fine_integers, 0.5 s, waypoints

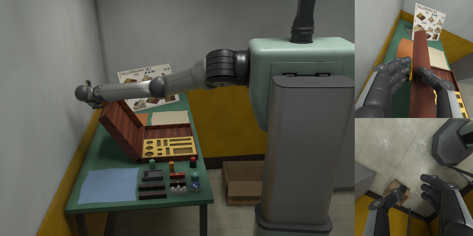R 470 -245 134, 0 0 -100, -77 64 0, 30, tips 0 -25 145, 23 23 147, 0 23 146, -23 23 146. L 490 845 287, 86 0 -52, 17 -94 29, 15, tips 0 17 145, 23 -15 146, 0 -16 147, -23 -14 146. Base. Camera -906 260 858, 90 12 -42, 12 -99 -4
47013,-24521,13377,13259,-28473,-53,3033,0,-2495,14500,2303,2274,14672,0,2309,14647,-2303,2268,14646,49049,84492,28736,25555,4459,14441,1498,0,1707,14499,2303,-1470,14639,0,-1560,14704,-2303,-1437,14647,0,0,0

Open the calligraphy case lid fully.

47000,-24522,13382,13260,-28476,-63,3014,0,-2474,14500,2303,2322,14620,0,2299,14652,-2303,2199,14573,48846,85661,27804,25193,4757,14357,1423,0,1717,14492,2303,-1502,14650,0,-1534,14666,-2303,-1469,14659,-1,0,3
